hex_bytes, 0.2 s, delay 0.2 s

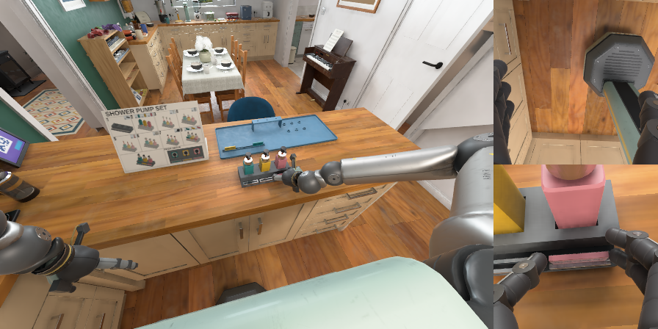R 173 608 479, -15 70 70, 98 -1 21, 63, tips 0 -39 145, 23 37 146, 0 42 147, -23 99 133. L -405 550 83, 0 100 0, 98 0 22, 126, tips 0 76 145, 23 -74 147, 0 -74 147, -23 -74 147. Base. Camera 1588, 0 75 67, 100 0 0

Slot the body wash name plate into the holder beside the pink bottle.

80280479280080080083780080080080080080080080080080080D7F1800800800800800800000800800800800800800800800800800800800800800800
